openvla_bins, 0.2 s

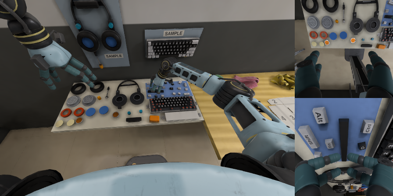R 36 -61 689, -36 54 76, 2 82 -57, 12, tips 19 -14 109, 19 14 109, -19 14 109, -19 -14 109. L -265 -59 352, 0 57 82, 100 -6 5, 112, tips 19 66 131, 19 -66 131, -19 -66 131, -19 66 131. Camera 558, 0 -57 -82

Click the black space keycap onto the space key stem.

128 130 132 128 128 128 27 128 128 128 128 128 128 128 128 128 128 128 128 128 128 128 128 128 128 255 128 128 128 128 128 128 128 128 128 128 128 128
